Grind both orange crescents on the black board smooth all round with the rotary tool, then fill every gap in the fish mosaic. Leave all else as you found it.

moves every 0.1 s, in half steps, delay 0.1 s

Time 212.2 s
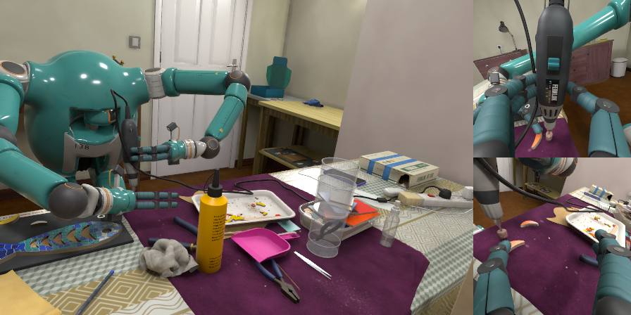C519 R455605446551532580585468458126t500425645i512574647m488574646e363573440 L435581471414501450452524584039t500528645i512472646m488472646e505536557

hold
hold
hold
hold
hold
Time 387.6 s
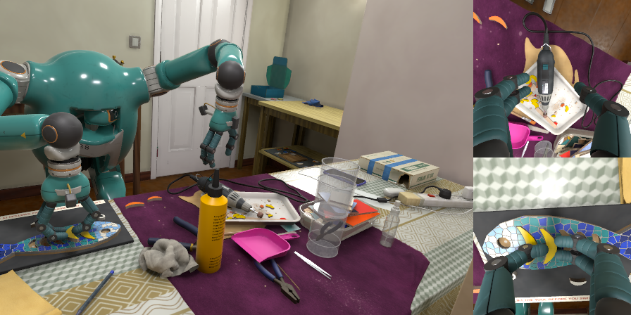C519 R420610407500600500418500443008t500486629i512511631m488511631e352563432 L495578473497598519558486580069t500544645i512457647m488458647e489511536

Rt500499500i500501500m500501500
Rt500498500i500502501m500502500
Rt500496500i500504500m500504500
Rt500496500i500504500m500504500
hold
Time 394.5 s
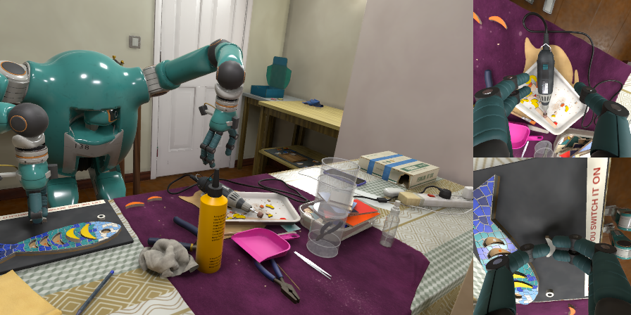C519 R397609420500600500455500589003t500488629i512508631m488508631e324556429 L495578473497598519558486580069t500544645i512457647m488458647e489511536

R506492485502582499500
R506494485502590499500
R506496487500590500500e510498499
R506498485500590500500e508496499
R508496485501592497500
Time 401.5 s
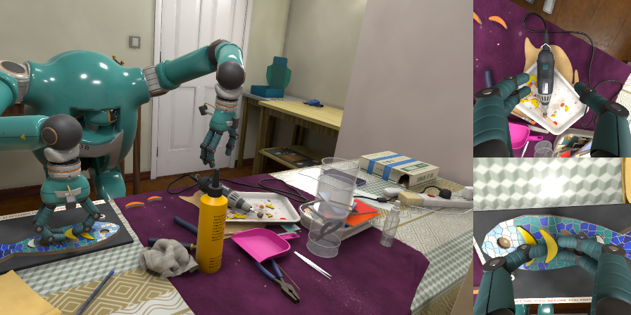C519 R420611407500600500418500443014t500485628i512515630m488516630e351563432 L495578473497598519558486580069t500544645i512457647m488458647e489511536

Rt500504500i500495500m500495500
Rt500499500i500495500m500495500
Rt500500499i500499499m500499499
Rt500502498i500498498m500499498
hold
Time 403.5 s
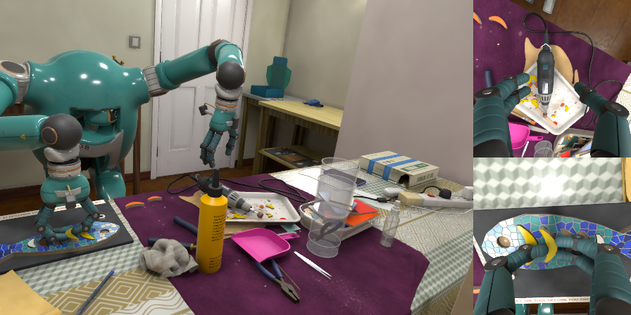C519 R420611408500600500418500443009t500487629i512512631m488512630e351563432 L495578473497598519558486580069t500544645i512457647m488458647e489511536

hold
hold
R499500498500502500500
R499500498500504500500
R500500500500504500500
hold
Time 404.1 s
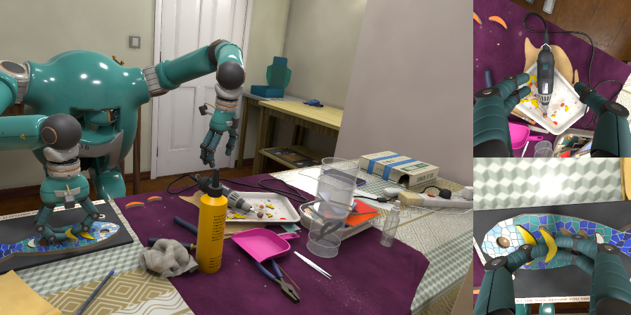C519 R420611408500600500417500444009t500486629i512512631m488512630e351563432 L495578473497598519558486580069t500544645i512457647m488458647e489511536

R500500500
hold
Rt500502499m500498499
Rt500501500i500499500m500499500
Rt500499500i500501500m500501500
Rt500498500i500502500m500502500
Rt500496500i500504500m500504500
Ri500504500m500504500
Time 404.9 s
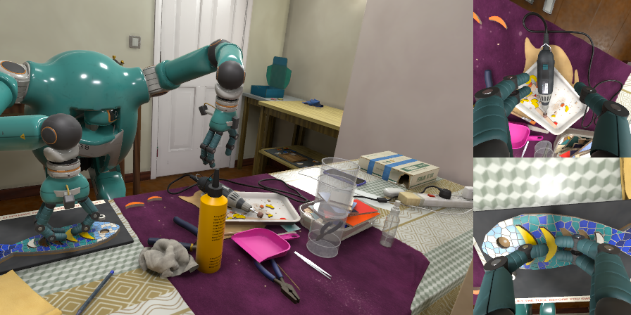C519 R420611408500600500417500444009t500486629i512512631m488512630e351564432 L495578473497598519558486580069t500544645i512457647m488458647e489511536

hold
hold
hold
hold
R500490500
R501482502500496500500t500496501i500504500m500504500
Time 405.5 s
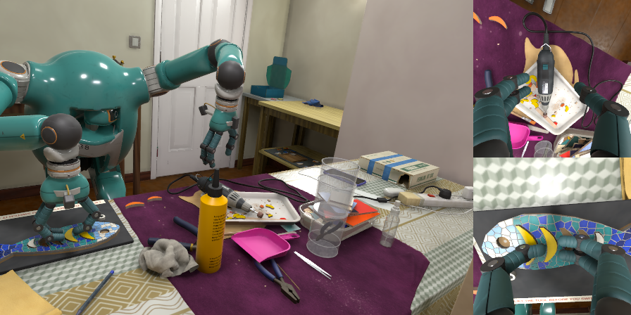C519 R419611408500600500417500444017t500483629i512516631m488516630e351564432 L495578473497598519558486580069t500544645i512457647m488458647e489511536

R503476508500480500500
R504478513500458500500m500503500e497482497
R507484521500436500500t500499500
R506494525498420501500
R509498528498410501500
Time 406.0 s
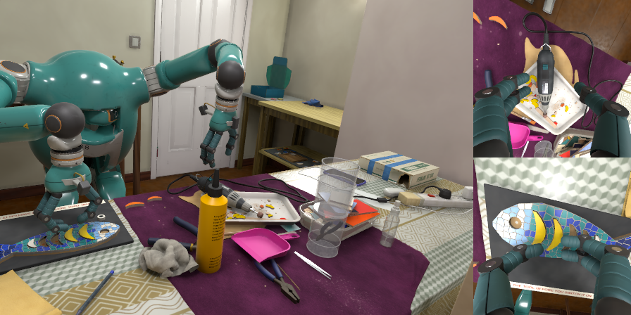C519 R421606411500600500442500418024t500479630i512520631m488520631e350560432 L495578473497598519558486580069t500544645i512457647m488458647e489511536

R509498528501410502500
R510498530501410502500
R510498530498410501500e502492499
R509500528498410501500e504490499
R509500527501410502500e504494501
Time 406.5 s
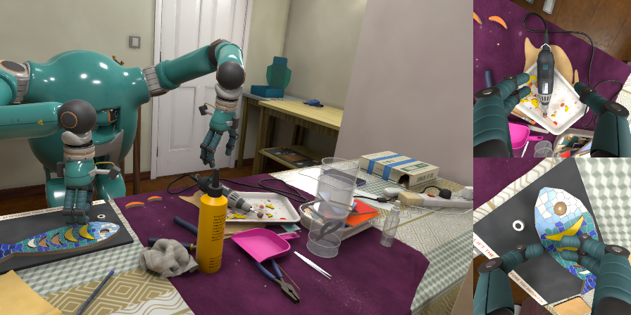C519 R423605419500600499522499402024t500479630i512520631m488520631e351559432 L495578473497598519558486580069t500544645i512457647m488458647e489511536

R508504529501410502500e504498501
R509502528500410500500e504496501
R509504528498412501500
R509504528498412501500
R509506528501410502500
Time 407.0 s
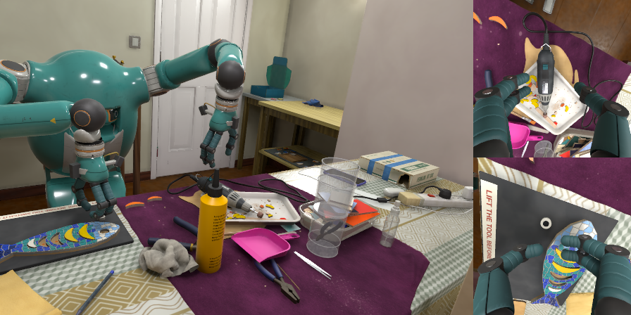C519 R425606427500600499587500450024t500479630i512520631m488520631e352558432 L495578473497598519558486580069t500544645i512457647m488458647e489511536

R509506527501412502500
R507504521500430500500
R505502515500450500500
R503502509500472500500
hold
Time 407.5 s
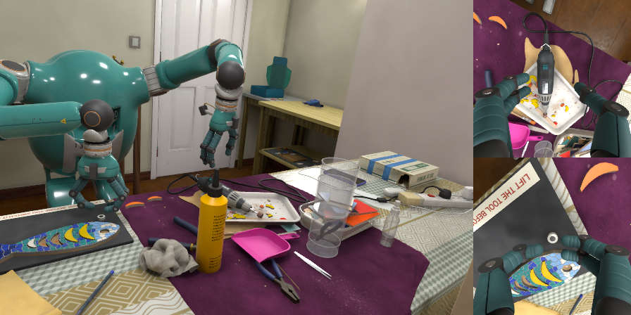C519 R427607432500600500599500512024t500479630i512520631m488520631e354558432 L495578473497598519558486580069t500544645i512457647m488458647e489511536

hold
hold
R498514501
R499526503
R499528503
R501520502
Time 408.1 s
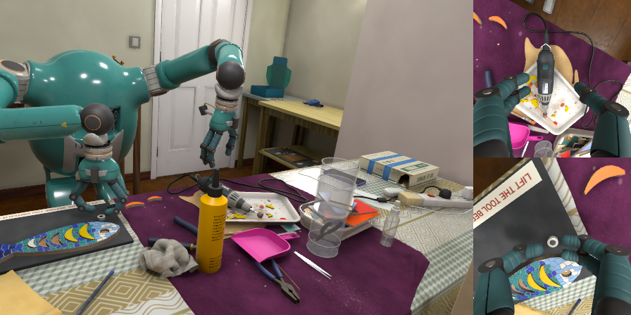C519 R427610433500600500599500514024t500479630i512520631m488520631e354560432 L495578473497598519558486580069t500544645i512457647m488458647e489511536

R500512500
hold
hold
Rt500505500i500495500m500496500
Rt500506500m500495500
Ri500495500m500495500
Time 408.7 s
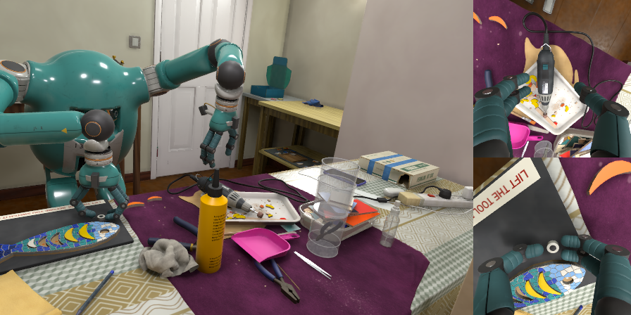C519 R427613433500600500599500513023t500480630i512519631m488519631e353562433 L495578473497598519558486580069t500544645i512457647m488458647e489511536

Rt500503500i500494500m500495500
Rt500502500i500495500m500495500
Rt500503500i500494500m500495500
Rt500503500i500494500m500495500
Rt500499500i500497500m500500499
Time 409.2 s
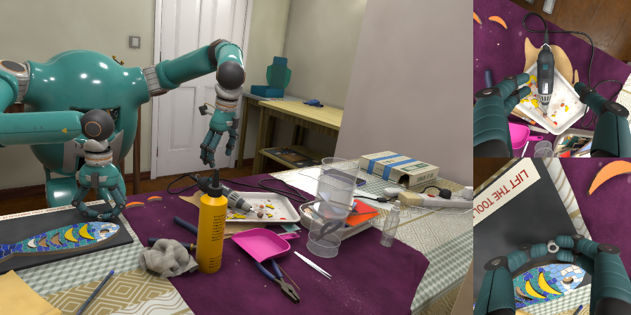C519 R427613433500600500599500513010t500485630i512511631m488512631e353562433 L495578473497598519558486580069t500544645i512457647m488458647e489511536

Rt500501498i500498498m500498498
Rt500503497i500498497m500497498
Rt500503498i500499498m500498499
Rm500497499
Ri500499500
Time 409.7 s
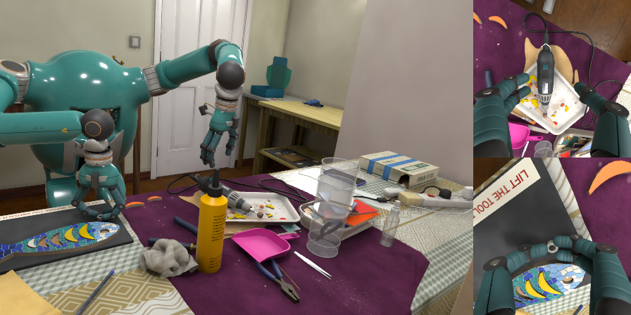C519 R427613433500600500599500513009t500485629i512510630m488512631e353561433 L495578473497598519558486580069t500544645i512457647m488458647e489511536

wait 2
R500490500
R503480497t500503499
R512472479
R523474456m500496498
R537482427
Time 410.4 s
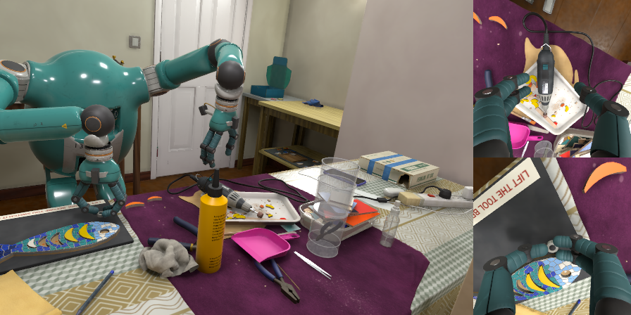C519 R428609431500600500599500513008t500486629i512509631m488512631e355560433 L495578473497598519558486580069t500544645i512457647m488458647e489511536

R544492411498500501500
R530496439i500498499
hold
hold
hold
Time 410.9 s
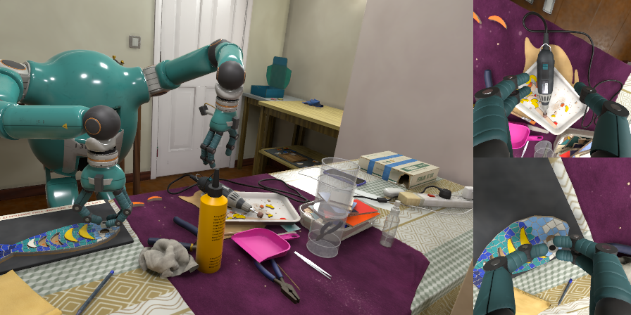C519 R436607416500600500599500513008t500486629i512509631m488512631e365555436 L495578473497598519558486580069t500544645i512457647m488458647e489511536

R499510498e495496497
R499516498e499502498
R500514500e500506500
R500510500
hold
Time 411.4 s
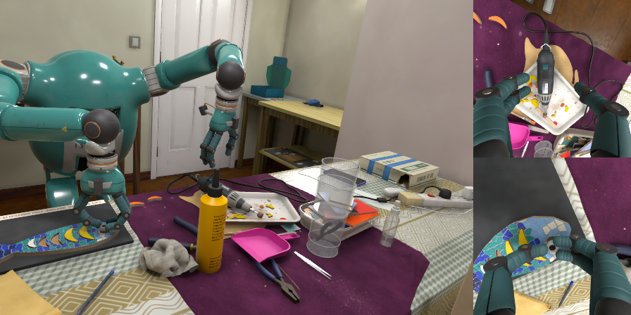C519 R436609416500600500599500513008t500486629i512509631m488512631e364556436 L495578473497598519558486580069t500544645i512457647m488458647e489511536

hold
hold
R499502504
R497504505
Rm500495497
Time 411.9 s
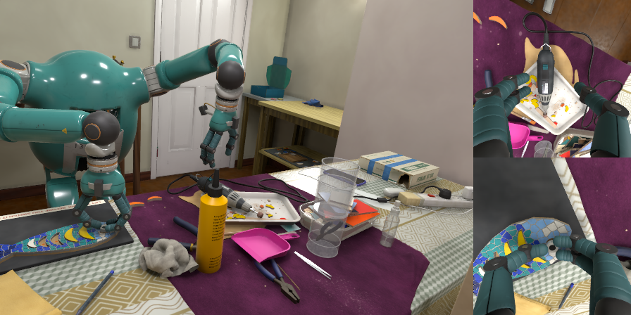C519 R436610417500600500599500514008t500486629i512509631m488512631e364556436 L495578473497598519558486580069t500544645i512457647m488458647e489511536

hold
R501500502
hold
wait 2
R502502499
hold
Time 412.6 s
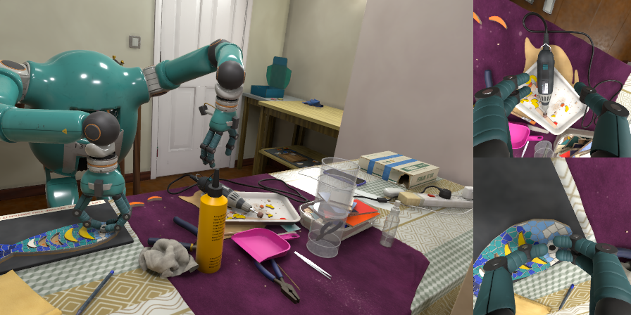C519 R435610417500600500599500513008t500486629i512509631m488512631e364556436 L495578473497598519558486580069t500544645i512457647m488458647e489511536

hold
hold
hold
R502500499
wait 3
R499502498
R499504498
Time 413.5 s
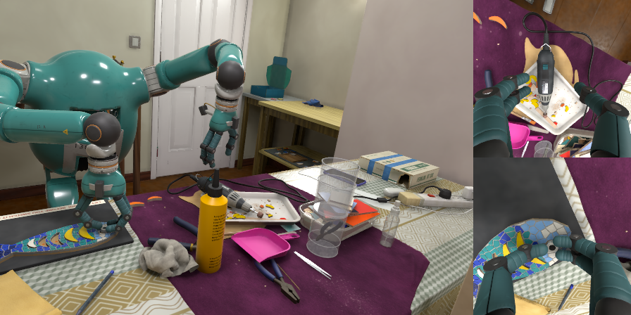C519 R436610417500600500599500513008t500485629i512509631m488512631e364556436 L495578473497598519558486580069t500544645i512457647m488458647e489511536

hold
R500502500
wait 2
Rt500501500i500499500m500497499
Rt500501500i500499500m500499500
Rt500498500i500502500m500502500
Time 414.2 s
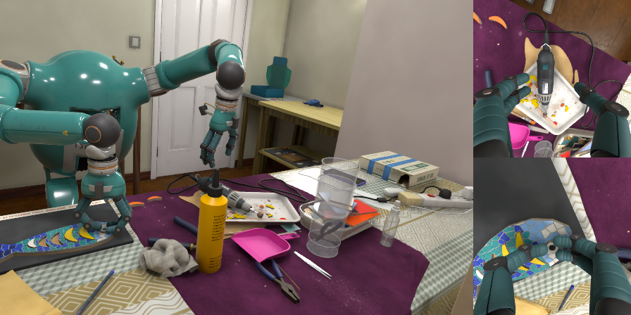C519 R436611416500600500599500513008t500485630i512509631m488512631e364557436 L495578473497598519558486580069t500544645i512457647m488458647e489511536

Rt500497500i500504500m500504500
Rt500495500i500506500m500505500
Ri500508500m500505500
hold
hold
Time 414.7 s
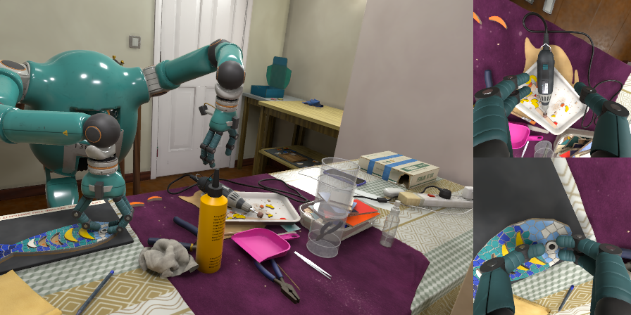C519 R436611417500600500599500513018t500481630i512514631m488516631e364557436 L495578473497598519558486580069t500544645i512457647m488458647e489511536

hold
hold
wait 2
R500492500
R499482503500496500500
R501476515500480500500
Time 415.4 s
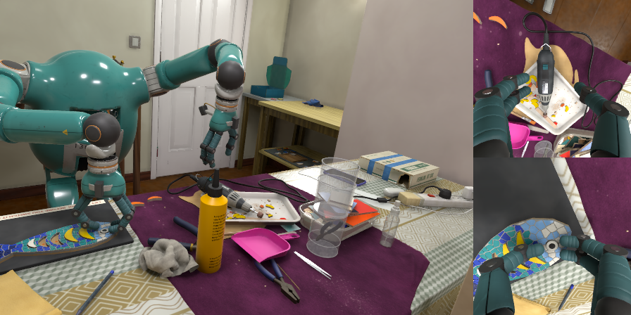C519 R436610417500600500599500514021t500480630i512518631m488518631e364557436 L495578473497598519558486580069t500544645i512457647m488458647e489511536

R504478530500460500500
R507484546501436502500
R506490557499420503500
R506496563498414501500
R506498563500412500500e502496499
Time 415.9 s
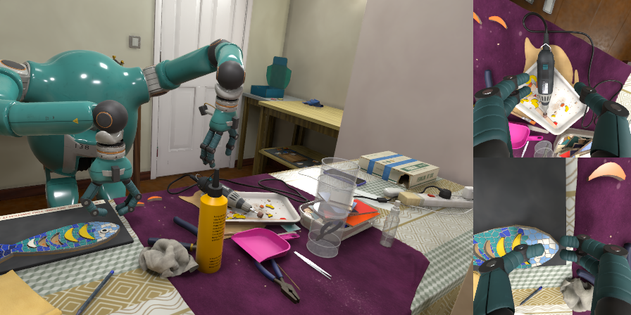C519 R437605427500600499579500561021t500480630i512518631m488518631e364555435 L495578473497598519558486580069t500544645i512457647m488458647e489511536

R506502563501412502500e503494501
R506502563501412502500
R507506565501412502500
R506510563500412500500
R506512561498412501500
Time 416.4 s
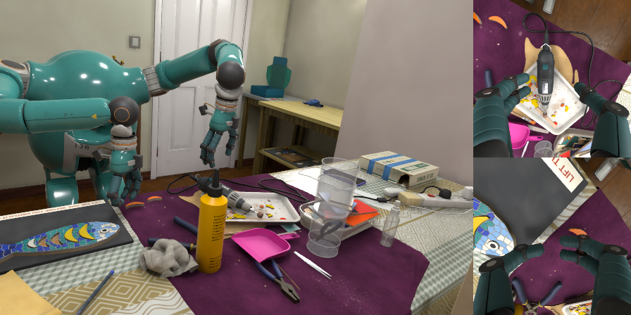C519 R439606445500600500509500600021t500480630i512518631m488518631e365555436 L495578473497598519558486580069t500544645i512457647m488458647e489511536

R505514559499414503500
R506510551501430502500
R504508537500450500500
R502504518500474500500
R500502506500492500500
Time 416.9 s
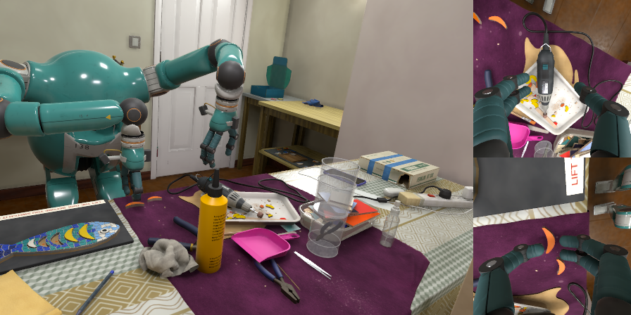C519 R440609457500600500451500587021t500480630i512518631m488518631e368557438 L495578473497598519558486580069t500544645i512457647m488458647e489511536

R500500500
hold
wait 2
R503514495
R505526490
R506528492
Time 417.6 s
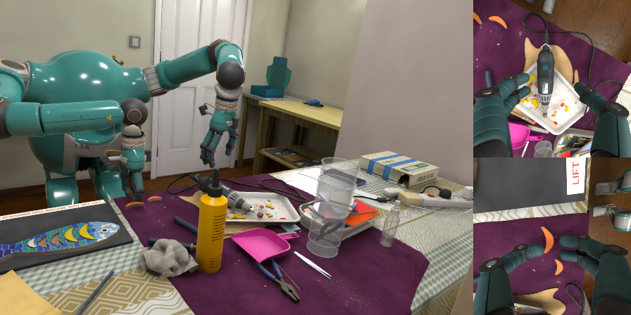C519 R440610457500600500448500585021t500480630i512518631m488518631e369557438 L495578473497598519558486580069t500544645i512457647m488458647e489511536

R503520495
hold
hold
R500500500t500506500i500496500m500495500
Rt500507500i500495500
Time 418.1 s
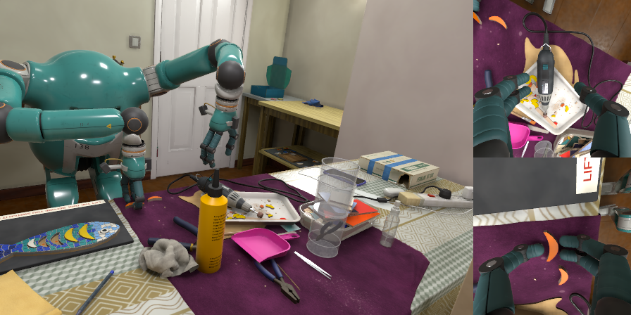C519 R441614456500600500448500585021t500480630i512518631m488518631e369560439 L495578473497598519558486580069t500544645i512457647m488458647e489511536

Ri500495500m500494500
Rt500504500i500495500m500494500
Rt500503500i500495500m500494500
Ri500495500m500494500
Rt500498499i500495500m500500499
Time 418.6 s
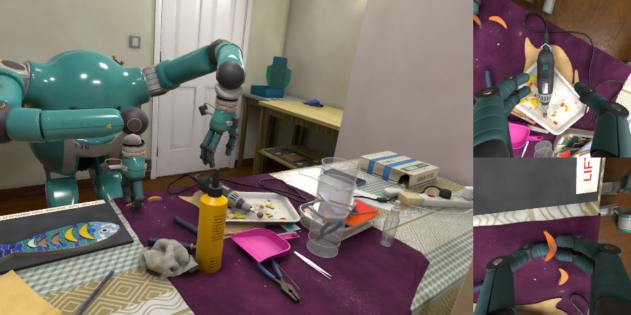C519 R441614456500600500448500585007t500487630i512512631m488511632e369560438 L495578473497598519558486580069t500544645i512457647m488458647e489511536

Rt500501498i500499499m500498498
Rt500504497i500498498m500497497
Ri500499498
Rm500496498
hold
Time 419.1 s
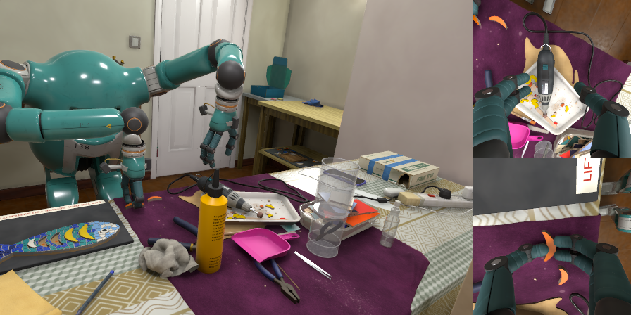C519 R441614456500600500448500585007t500487629i512510631m488510631e369560438 L495578473497598519558486580069t500544645i512457647m488458647e489511536

hold
R501496502
R500488500500502500500
R499480498500508500500
R496478493500520500500e496482495
R492482482502546499500
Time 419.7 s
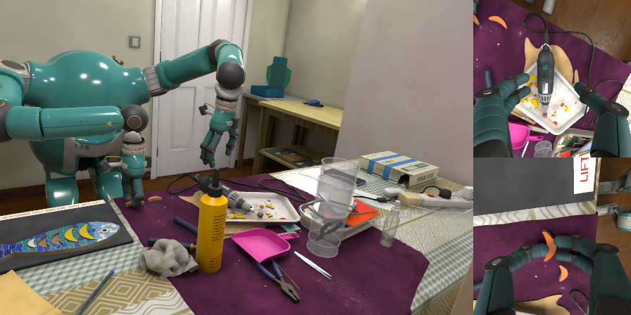C519 R441613456500600500449500586007t500487629i512510631m488510631e369559438 L495578473497598519558486580069t500544645i512457647m488458647e489511536

R486486471502572499500
R482490466502586499500
R482490464500590500500
R482492464500592500500
R482492464502592499500e478498491
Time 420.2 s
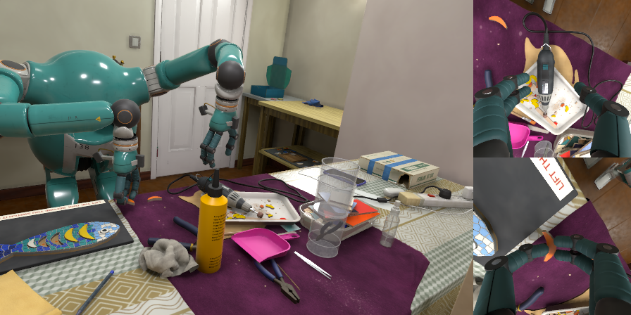C519 R437608449500600500511500599007t500487629i512510631m488510631e364557436 L495578473497598519558486580069t500544645i512457647m488458647e489511536

R482492464502592499500e478496491
R482492464500592500500e480498492
R482494466500592500500e478500492
R484494465501590497500
R484494463501592497500
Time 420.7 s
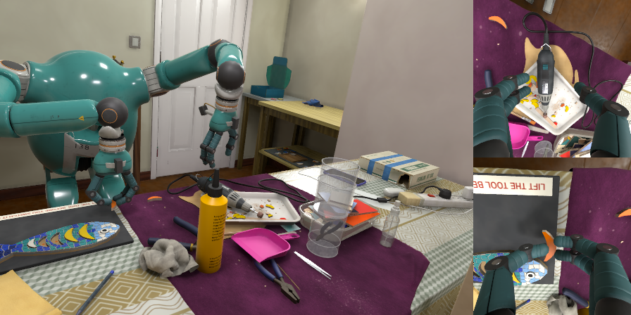C519 R432606439500600500582500557007t500487629i512510631m488510631e359557434 L495578473497598519558486580069t500544645i512457647m488458647e489511536

R482496464500592500500
R482496464500592500500
R482498464502592499500
R482498466502592499500e484500495
R482500466500592500500e484498495
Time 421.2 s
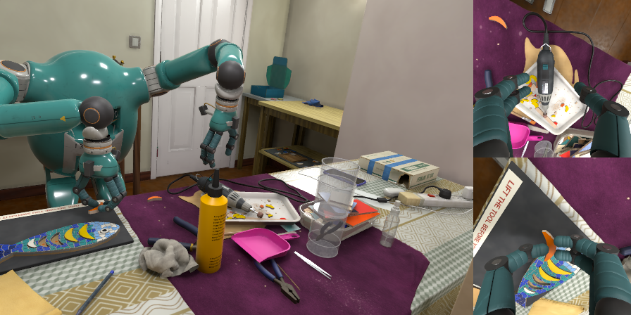C519 R427605429500600500597500475007t500487629i512510631m488510631e354558432 L495578473497598519558486580069t500544645i512457647m488458647e489511536

R482500466499592498500e484498495
R482500464499592498500e484504497
R482500464502592499500e487504498
R482502464502590499500
R482502464500592500500t500503499i500498499
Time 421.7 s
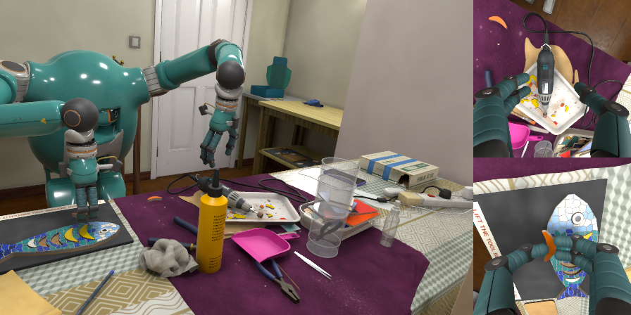C519 R422605420500600500545500411007t500487629i512510631m488510631e350558431 L495578473497598519558486580069t500544645i512457647m488458647e489511536

R482504466500592500500
R484504465499592498500
R484504463499592498500
R482504464501592497500
R482504466502588499500e493500498
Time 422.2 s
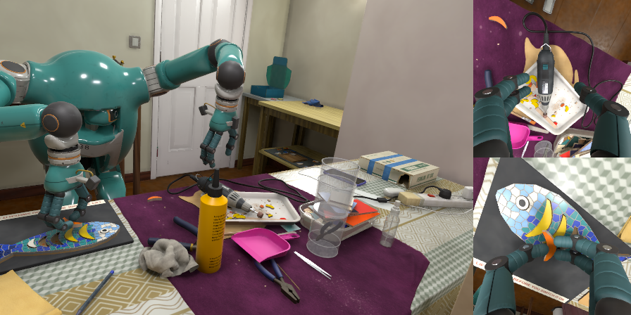C519 R418606410500600500462500407007t500487630i512510631m488510631e348560431 L495578473497598519558486580069t500544645i512457647m488458647e489511536

R487504473500572500500e493494498
R491502480500552500500e497498499
R494500489500528500500
R497500497500510500500
hold
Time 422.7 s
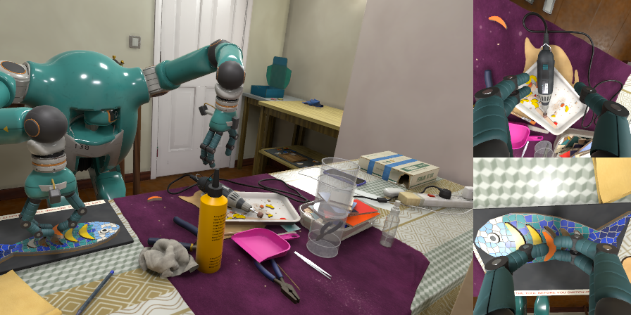C519 R414607404500600500418500443007t500487630i512510631m488510631e347561431 L495578473497598519558486580069t500544645i512457647m488458647e489511536

hold
R499508498500494500500
R497514499500490500500
R497516499500492500500
R499510498
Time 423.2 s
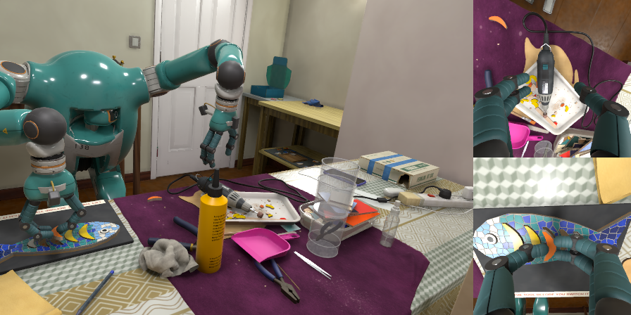C519 R414608404500600500420500441007t500487630i512510631m488510631e346561431 L495578473497598519558486580069t500544645i512457647m488458647e489511536

R500506500
hold
hold
hold
R500502500500494500500
R497504499500490500500
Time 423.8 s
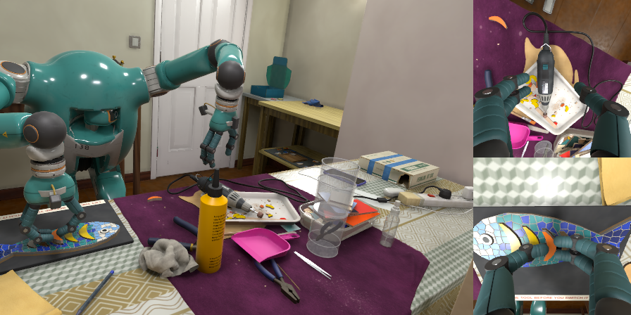C519 R414610404500600500421500439007t500487630i512510631m488510631e346562431 L495578473497598519558486580069t500544645i512457647m488458647e489511536

hold
hold
hold
R500502500
R500504500
R500506500
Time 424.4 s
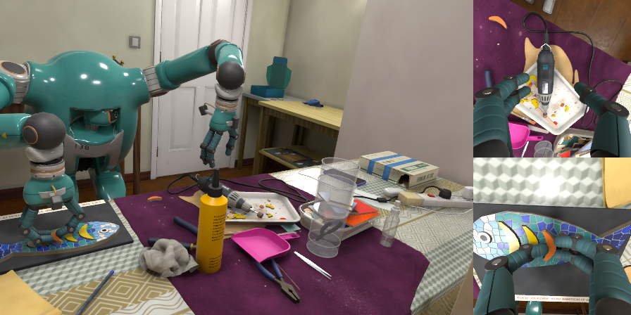C519 R414610404500600500423500436007t500487630i512510631m488510631e346562431 L495578473497598519558486580069t500544645i512457647m488458647e489511536

R500506500
hold
hold
Rt500501500i500499500m500497499
Rt500500501i500499500m500499500
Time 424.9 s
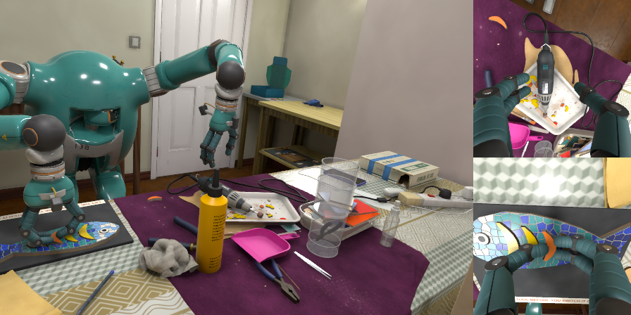C519 R414611404500600500423500436007t500487630i512510631m488510631e346563431 L495578473497598519558486580069t500544645i512457647m488458647e489511536

Rt500498500i500502500m500502500
Rt500497500i500503500m500503500
Rt500495500i500505500m500505500
Rt500495500i500505500m500505500
Rt500495501m500505501
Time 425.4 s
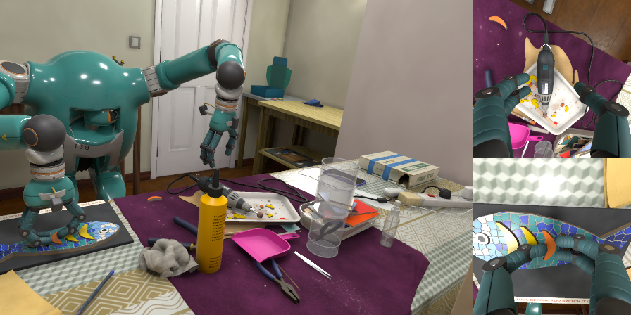C519 R414611404500600500423500436012t500484629i512513631m488513630e346563431 L495578473497598519558486580069t500544645i512457647m488458647e489511536

Rt500496501m500504501
Rt500496501m500502500
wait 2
Rt500497502m500500501
Rm500499500
hold
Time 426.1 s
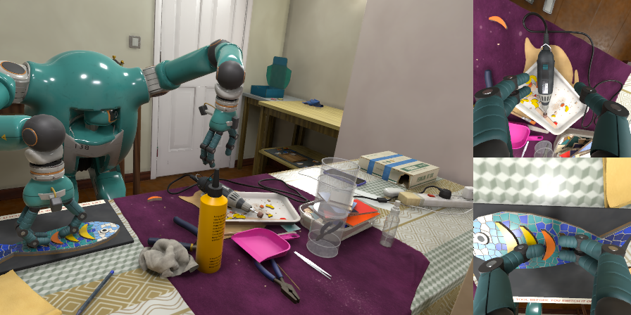C519 R414611404500600500423500436019t500481629i512516631m488516631e346563431 L495578473497598519558486580069t500544645i512457647m488458647e489511536

Rt500498502
R502498499
R503488501
R504480507498488501500t500497502i500502500m500502500
R510476518498466501500t500501500
